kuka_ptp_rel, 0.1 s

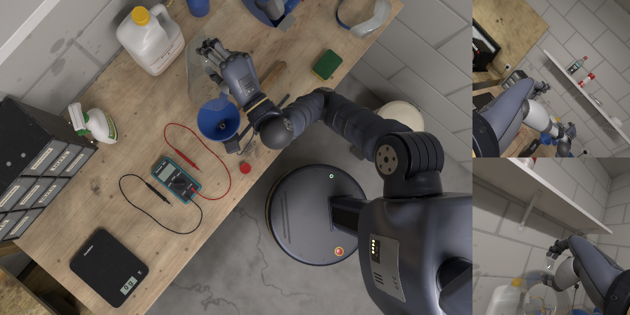R joints 15 33 3 136 -40 -88 55, 471 -476 442, 60 -62 -50, 8 -58 81, 39, tips 14 19 124, 24 73 126, 6 75 125, -10 43 55, -22 42 51. L joints 87 51 -28 137 -105 63 -50, 359 53 689, 6 -99 -8, -100 -6 -7, 96, tips 15 12 123, 21 -106 124, 4 -106 125, -13 -107 122, -28 -104 102. Torso joints 874. Camera 436 -205 1198, -2 -7 -100, -100 8 1

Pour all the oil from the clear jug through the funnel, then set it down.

R: PTP_REL {A1 2.17, A2 -0.32, A3 3.03, A4 -1.37, A5 4.66, A6 -1.83, A7 -1.50}
R: GRIP(24.6)
